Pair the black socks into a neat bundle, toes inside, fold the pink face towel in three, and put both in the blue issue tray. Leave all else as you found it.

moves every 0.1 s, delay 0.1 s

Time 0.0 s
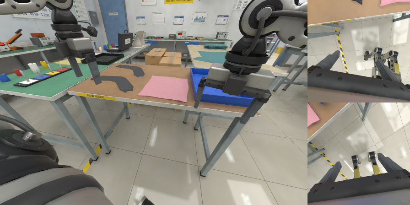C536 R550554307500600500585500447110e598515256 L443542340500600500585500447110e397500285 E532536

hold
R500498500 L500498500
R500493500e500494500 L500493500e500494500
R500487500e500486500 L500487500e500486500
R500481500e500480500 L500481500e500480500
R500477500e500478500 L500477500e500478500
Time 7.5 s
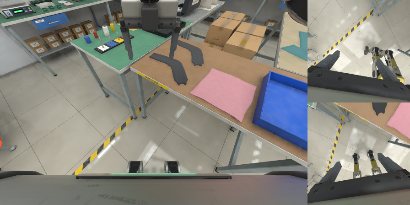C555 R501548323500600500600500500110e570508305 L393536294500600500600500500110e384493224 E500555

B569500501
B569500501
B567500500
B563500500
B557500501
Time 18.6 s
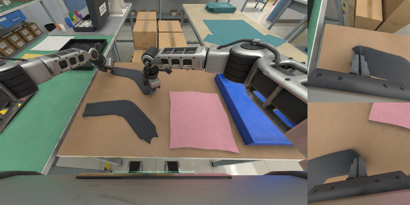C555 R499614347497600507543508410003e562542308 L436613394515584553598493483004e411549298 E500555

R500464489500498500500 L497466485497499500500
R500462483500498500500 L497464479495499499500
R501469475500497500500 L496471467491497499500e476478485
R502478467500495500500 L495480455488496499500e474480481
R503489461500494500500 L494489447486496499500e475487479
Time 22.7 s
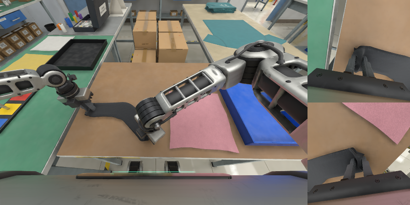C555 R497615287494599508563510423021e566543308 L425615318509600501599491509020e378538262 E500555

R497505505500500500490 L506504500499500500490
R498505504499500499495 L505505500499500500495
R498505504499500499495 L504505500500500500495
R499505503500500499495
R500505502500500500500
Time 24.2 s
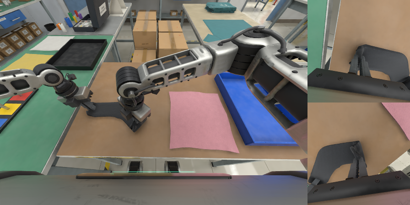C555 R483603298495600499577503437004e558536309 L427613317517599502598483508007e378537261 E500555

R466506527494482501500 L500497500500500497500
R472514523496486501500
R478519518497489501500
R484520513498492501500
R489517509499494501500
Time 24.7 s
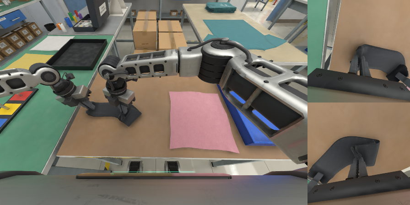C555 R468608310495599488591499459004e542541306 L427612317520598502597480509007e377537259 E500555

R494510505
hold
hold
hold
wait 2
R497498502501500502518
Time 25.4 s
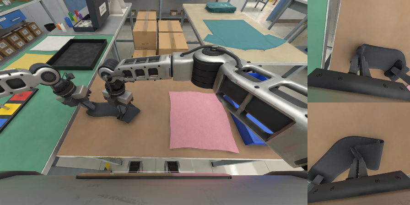C555 R466611312495599488593500462004e538544305 L427612317520598502598480509007e377537259 E500555

R494496504502500504528
R492494505503500506500
R491493505504501508500
R487493507505501509500
R483495509505500510500
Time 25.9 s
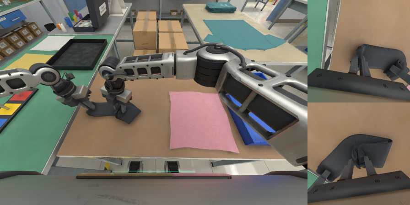C555 R462609314485599493592511462032e540543306 L427612317520598502598480509007e377537259 E500555

R479497510505500510500
R480496511505501510500
R488483507
R503471501501502502500 L501498500
R528469494499507500500 L508488499501502502500
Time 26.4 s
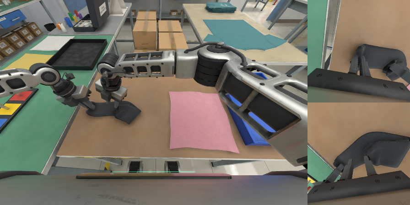C555 R454603319471596500589527463032e540543306 L427612317520598502598480509007e377537259 E500555

R551475490497513500500 L518476497502504504500
R563481488496515500500 L528468496503507507500
R566486487495516500503 L534468495504510509500e509492523
R567491487495516500500 L541475493505514513500e517492537
R568494486495516500500 L548483491505517516500e528493551
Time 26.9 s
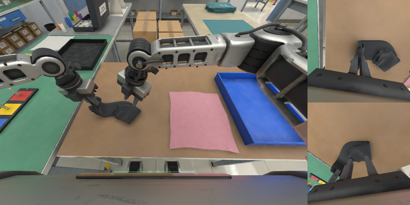C555 R482592313471596502577525441035e567535308 L440599315509599505599491496007e379535265 E500555

R568498485495516500500 L553491491504519518500
R568500485495517499500 L552497491503519519500
R567502485495517499500 L547506492502517517500
R567503484495516500503 L541515493501514514500
R567503484495516500500e560497446 L532522494500510510500
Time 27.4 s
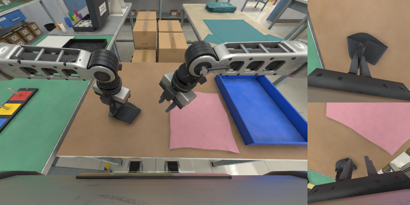C555 R517590305471596504556520420035e601534295 L466597311480597513591523465007e402533294 E500555

R567502484495517500500 L525525496500508508500
R566502483495517500500 L519525497500506506500
R566503482495516500500 L515520497500504504500e524508509
R566503482495516500500 L508511498500502502500
R566503481495516500500
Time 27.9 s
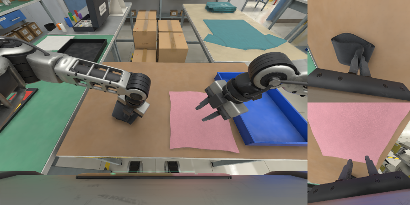C555 R552591297471596505529514405038e628533261 L477608309470594516582534455007e423539305 E500555

R565502480495516500500 L500501500
R564502478495516500500
R558502477496515500500e495496433
R550502476496514500500
R537501477497511500500
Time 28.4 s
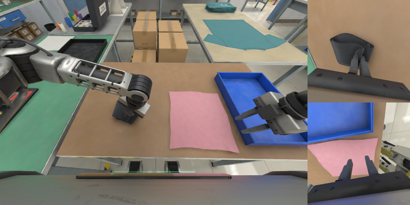C555 R584592285471596506501507400038e632530221 L477609309470594516582534455007e424540305 E500555

R526501479498508500500
R513501488
R504501496499501499500
hold
hold
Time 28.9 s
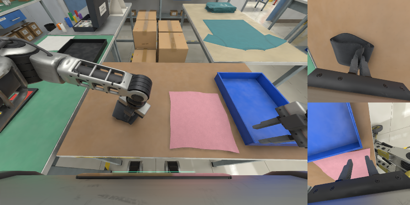C555 R594593278472596506491504400038e627528206 L477609309470594516582534455007e424540305 E500555

hold
hold
R500500500
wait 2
L503497499497500494517
L506495497494500488533
L508495495492500485500
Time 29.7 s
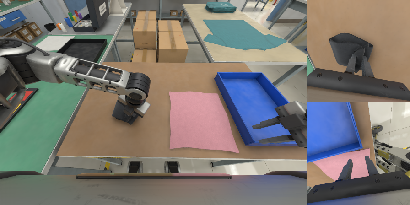C555 R594593278472596506491504400038e627528206 L478608308475596514584528454033e422540304 E500555

L511496494492501486500
L515498492492501487500
L518499490493500488500
L519500489496499492500
R499500499500500501500 L520499489499500497500
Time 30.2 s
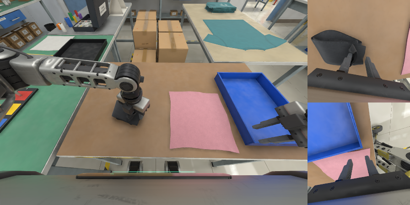C555 R594593278472596506491504400038e628528206 L485606304499600500588501452040e414542301 E500555

R496501498500500502500 L520491489500504499500
R492502496501500504500 L521481488500510499500
R486504493501500506500 L524471485502520498500
R483506490502500508500 L528468479503530497500
R483509490502500509500e496503488 L537478472503535496500e534486512
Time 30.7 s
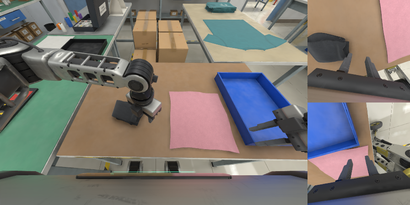C555 R589594276466594507491504400038e627528204 L497597297502600502575499434040e423540305 E500555

R484513491502500510500e496503489 L545491466503536496500
R487516494502500509500e498502494 L549502465504536497500
R491516496502500508500e499503499 L546510466504535497500
R494514497501500507500 L537520472504532497500
R496512498501500505500 L527527480504528497500
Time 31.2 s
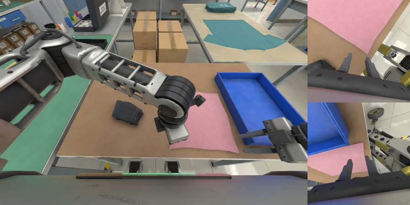C555 R582601272451587510490506401038e625529201 L520596280510599504520502402040e447537309 E500555

R497510498501500504500 L517526487504521498500
R498508499501500503500 L511520492503514498500
L505511497
L501504499
L500500500500500500500
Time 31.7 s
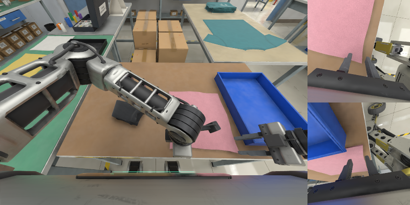C555 R581605272446584512490507401038e625530201 L527606275514599506492507401040e457543308 E500555

hold
hold
R498512497 L498512498
R497523496500501500500 L497523496500501500500
R498522497 L498522497
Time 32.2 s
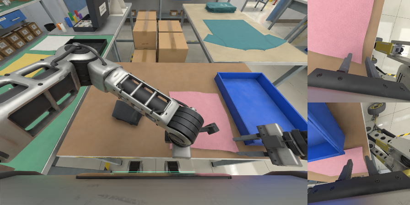C555 R581608271446584512490507401038e626530202 L526610274514599506492507401040e458544308 E500555

R500514499500501500497 L500514500500500500495
R500507501 L500507502
R501503504500500500491 L500503504500500500489
R501502505 L500503505
R501502505499500500492 L500503506500500500492
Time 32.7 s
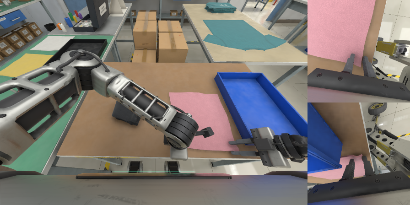C555 R581613271446583512489507401026e627530205 L527614274514599506491507401026e457547307 E500555

R501502505 L500503506
R501502505500500500491 L500504505499500500491
R501503506500500499491 L500504506499500501491
R501503505499500499495 L500504505499500501495
hold
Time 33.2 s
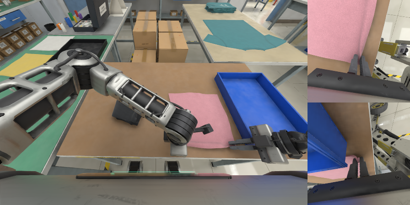C555 R581613274446583512489507401008e628531208 L527614276515599506490507401009e456547307 E500555

hold
hold
hold
R502493508498500497500 L500493509499499500490
R503484515496499493500e504502511 L501482516496500501500
R502479524492498488500e509504532 L502476525492500501500
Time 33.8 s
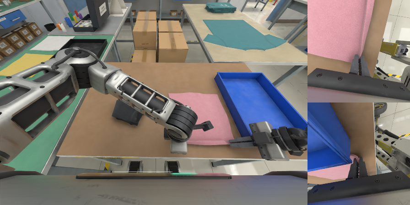C555 R581612275447584511489506401004e629531209 L527613278515599505491506401004e455546308 E500555

R503479531488498482500 L502477531489501501500
R504487538484497477500 L503485539486501501500
R505496541483497475500 L504495541485501501500
R504507537485497478500 L503507536487501501500
R502514529489498483500 L502515528490501501500
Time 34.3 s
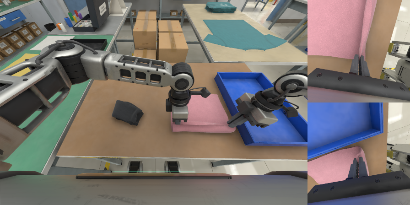C555 R583604292478597488492486401004e633532240 L529604295513598484489486402004e450543308 E500555

R502518519492498488500 L501518519493500501500
R502517513495499492500 L501516513496500501500
R501511506 L500511506
hold
hold
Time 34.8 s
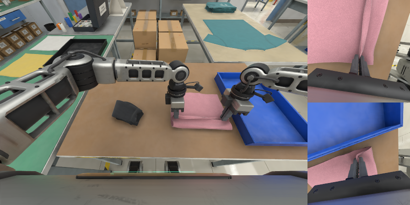C555 R583612302497597475491474404004e627534263 L529611305512596473489474404004e453549307 E500555

hold
R501500503500500500520 L500499504500500501520
R501498507500500500536 L500497507500500501536
R500497509 L501496509
R500496510 L501496510
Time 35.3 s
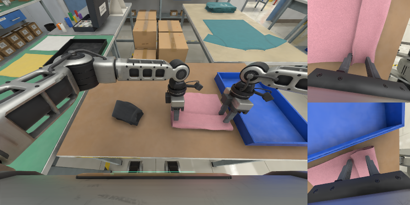C555 R584611304498597475490474404040e627534264 L529611307511596473489474404040e453548307 E500555

R501493516 L502494515
R502489523e493494515 L503491522500500499500
R503481532502499500500 L503488531502500498500
R505475538505500499500 L504487537505499496500e505488502
R506478543508500499500 L504492542507499494500
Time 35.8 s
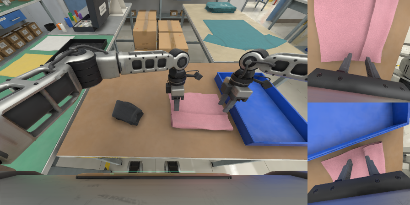C555 R585604316498597476491476403040e624532270 L531606319513596475489476404040e456546307 E500555

R506486546509500499500 L505499545509499494500
R505502539509500499500 L504503540508498494500
R504515529508500499500 L504503533507499495500
R503519518506500499500 L502503525505499496500
R501516511504500500500 L502502517504499497500
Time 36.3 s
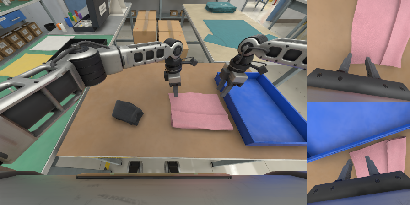C555 R588603336499600491491491401040e620532277 L533606339523597488489490401040e459544307 E500555

R500509505 L501501509
hold
hold
hold
R497508501500496500500 L497507495500497500500
R493516502500493500500 L495514490500494500500
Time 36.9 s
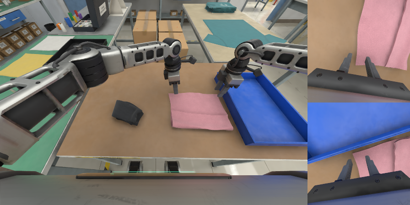C555 R588606338499600493491493401040e619533279 L533606342525596490490493401040e460545307 E500555

R494519501 L495519492500494500500
R497516500500498500500 L498517496e496506499
R500511501 L500512498e500503499
R500507500500499500495 L500507499500500500495
R500503498 L500504498
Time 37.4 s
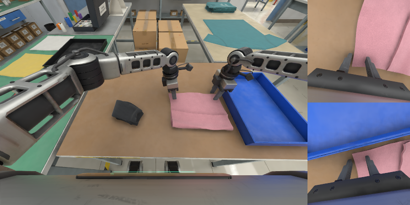C555 R586614338500600493497493400040e617536281 L532613339525596492496493400040e456548307 E500555

R500503496500500500492 L500503497500500500490
R500503495 L499503495
R500503495500500500490 L499503495500500500493
R501503494 L499503495
R501504495500500500492 L500504496500500501491
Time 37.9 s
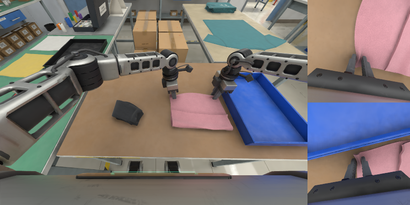C555 R586614337500600493498493400017e617536280 L532614338526596493497493400018e455549307 E500555

R500504494500500500492 L500504495499500501491
R500504495500500500495 L500504495499500501495
hold
hold
R501504498 L499504498500500500500
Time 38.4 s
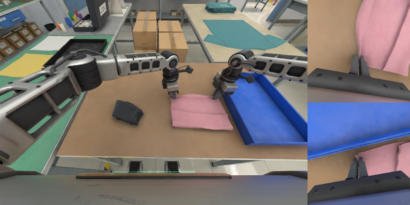C555 R585614335500600494498494400005e619536279 L532614336526596492497493400005e455549307 E500555

hold
hold
R501493492 L499493493501500501500
R501481485e510488487 L499482486502500502500
R500472478501500500500 L500474479505500502500
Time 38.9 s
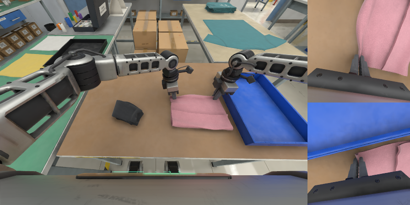C555 R586613333500600493498493400005e619536277 L531613334526596493497494400005e453548307 E500555

R499471472501500500500 L500472473507500502500
R499477465502500500500 L499478465510499503500e492477504
R499484459502500500500 L499485459512498505500
R499494457502500500500 L499494457512498505500
R499502460502500500500 L499501459511499504500
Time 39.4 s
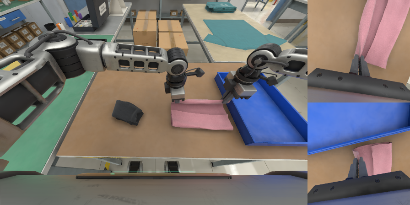C555 R585601317500600497498497400005e628531263 L531601319520598508499509400004e449538309 E500555

R499512467 L499511467509499503500
R500519475501501500500 L500518475507499503500
R500521482 L500520482505499502500
R500518487501500500500 L500516487503500501500
R500511493 L500509492
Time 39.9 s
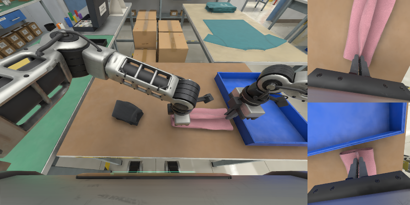C555 R585607302500600500497500400005e631533250 L531607302515596524500524403004e455538309 E500555

L500504497
R500500500 L500501500501500500500
hold
hold
hold
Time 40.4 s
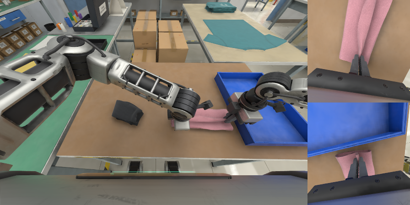C555 R585610300500600500498500400005e632533249 L531609300515596525499526403004e456539308 E500555

R500500497500500500520 L499498497500500500520
R500500493500500500536 L499497493500500500536
R500500491 L500497491
R500500490 L500496490
R500498489 L499490484
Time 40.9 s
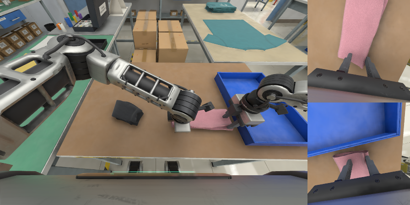C555 R585610297500600500498500400041e632533247 L530608298515596525499526403040e456539308 E500555

R500495488 L497482480500499501504
R499489487 L488470488498493501500e495483502
R499482488 L475463501497486502508e483478503
R500474493 L459472512496478503500e468483503
R500470498 L448486517495473504507e459492501
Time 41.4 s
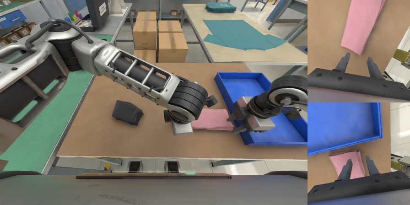C555 R584604291500600500498500400041e633532241 L523595293509596525512524404052e454533309 E500555

R500469504 L442494520496470505500e454496499
R499471507 L441496520498469505508e454496496
R500475509e500497504 L441498519499469506500e456496492
R500480510e500499503 L443503518500469506506e460498490
R500484510 L452512515501472506500
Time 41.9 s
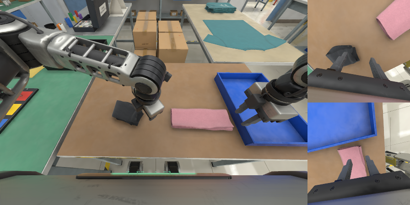C555 R585589293500600500498500400041e633531239 L493592303489597519560522423074e431530308 E500555

R500486509 L463519512502476505503
R500489507 L476520508502483504500
R500492505 L485517505502489503500
L493509502501494502500
hold
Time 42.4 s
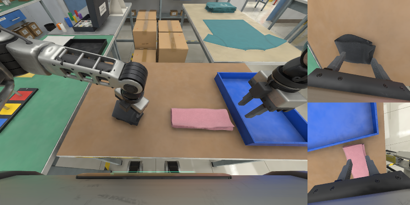C555 R584583297500600500498500400041e633530243 L478600308476596516580529447076e420533304 E500555

R500500500 L501500500
hold
hold
hold
L506509496500491500500
L512518492500482500500
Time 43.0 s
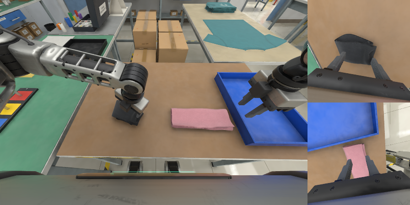C555 R584582297500600500498500400041e633530243 L477601308475596516581529448076e421534304 E500555

L511523493500484500500
L506522496500491500500
L502518498
L500512500500499500491
L497506501
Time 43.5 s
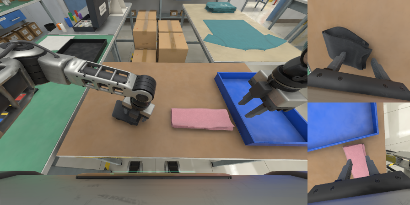C555 R584582297500600500498500400041e633530243 L481611305472596510589530466076e427542306 E500555

L494504502500500500487
L491504503
L491502503500500500486
L490502504e493497498
L493501503500500500490e495495499
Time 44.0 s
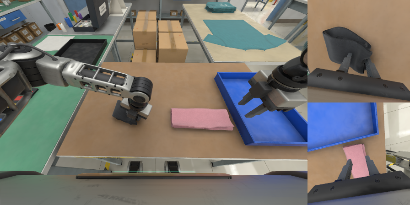C555 R584583297500600500498500400041e633530243 L479613307473596510590529467040e424542305 E500555

L492501503500500501490
L492501503500500500490
L492501503500500500490
L493502502500500500490
L496501502500500500490
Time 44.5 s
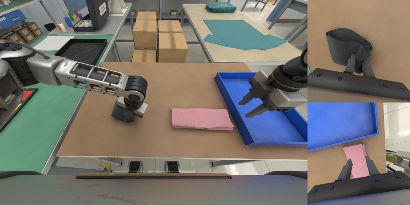C555 R584582297500600500498500400041e633530244 L475613308472596510590529467021e421541304 E500555

L498498501500500500493
L496487501500500500493
L493475502499500500495
L491464503500500500495
L491459504500500499495
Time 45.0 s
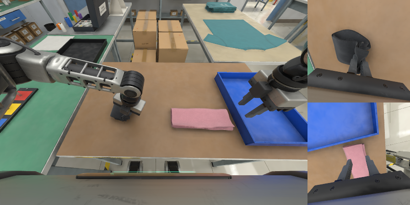C555 R584582297500600500498500400041e633530243 L472607309472595510589530467010e418537303 E500555

L490457508500501500500
L491458515501501500500
L494465528502503499500e492479495
L497473542503505498500e497482497
L500483553504506497500
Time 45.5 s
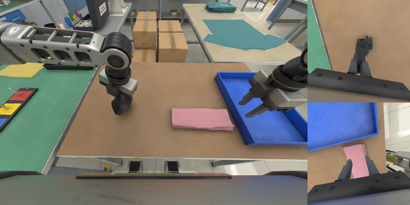C555 R584582297500600500498500400041e633530244 L468586316474596512589529465010e411526300 E500555

L503490558505506497500
L504493560505507497500
L504494561506507497500
L504494561506507497500e515499507
L504494561506507498500e519498508
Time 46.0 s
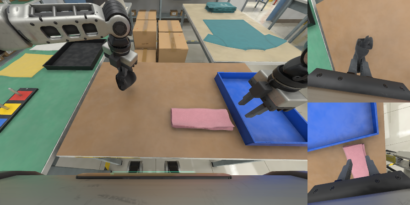C555 R584582297500600500498500400041e633530243 L469580346481596522586527457010e415524302 E500555

L504494561506507498500e523499509
L504495560506507498500
L504495555506506498500
L504495548506506498500
L503496537505505499500
